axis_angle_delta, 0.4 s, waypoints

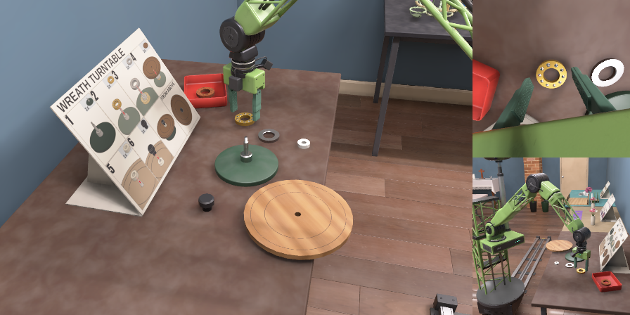R 951 84 26, 0 -1 -100, -99 -13 0, 72. Base. Camera 130 844 702, 60 -53 -60, -68 -74 -3

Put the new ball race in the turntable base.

position: 0.0 0.0 -1.8; rotation: 0.10 -0.11 -0.99 0.9
base: 0.0 0.0 0.0
